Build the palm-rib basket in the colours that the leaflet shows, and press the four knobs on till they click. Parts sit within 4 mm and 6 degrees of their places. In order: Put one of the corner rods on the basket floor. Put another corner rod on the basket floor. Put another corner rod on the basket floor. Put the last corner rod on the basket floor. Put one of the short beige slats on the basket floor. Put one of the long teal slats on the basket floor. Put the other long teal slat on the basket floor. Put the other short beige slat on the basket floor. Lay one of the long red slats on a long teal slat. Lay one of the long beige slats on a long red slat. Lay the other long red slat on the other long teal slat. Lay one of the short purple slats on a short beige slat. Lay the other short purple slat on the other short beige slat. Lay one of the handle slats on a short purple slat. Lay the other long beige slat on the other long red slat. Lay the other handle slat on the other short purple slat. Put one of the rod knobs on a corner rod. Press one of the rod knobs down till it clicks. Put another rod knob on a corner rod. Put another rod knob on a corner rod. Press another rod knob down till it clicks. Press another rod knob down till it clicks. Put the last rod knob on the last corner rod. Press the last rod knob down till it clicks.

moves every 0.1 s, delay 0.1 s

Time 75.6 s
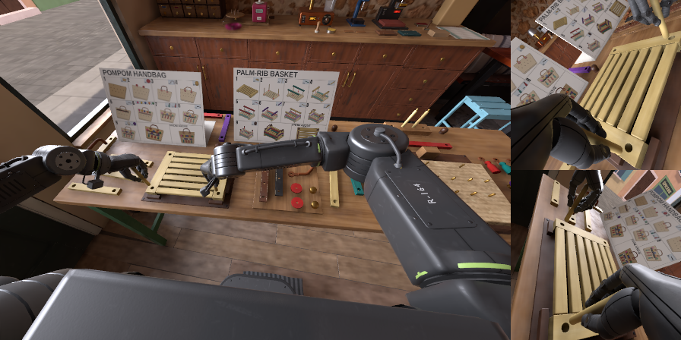C553 R462619329500600500428500570005t513529604i518548606m504546604r490541602l477542592e554563309 L401620335500600500443500418006t512472605i518452606m503455605r490459602l477458592e368558247

R505502494
R504503495
R502504497
R501505498
hold
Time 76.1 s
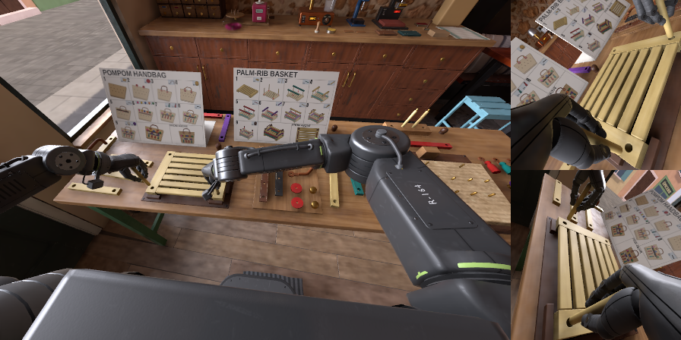C553 R463621328500600500428500570005t513529604i518548606m504546604r490541602l477542592e555564309 L401620335500600500443500418006t512472605i518452606m503455605r490459602l477458592e368558247

R501503499
R501502499e499499500
R501502499e499499500
R501502499e499499500
hold
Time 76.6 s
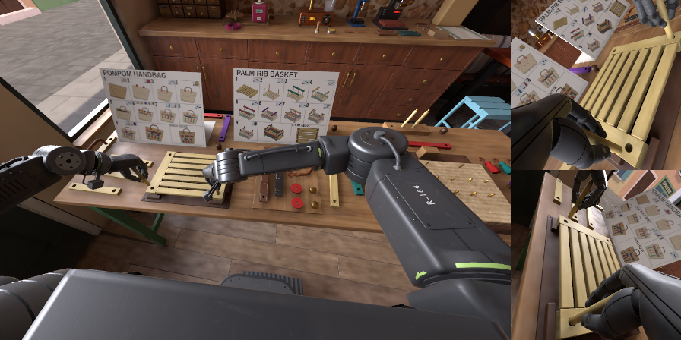C553 R463622328500600500428500569005t513529604i518548606m504546604r490541602l477542592e555565309 L401620335500600500443500418006t512472605i518452606m503455605r490459602l477458592e368558247

R501502499
R501502499
R501502499
R501503499
R500503499
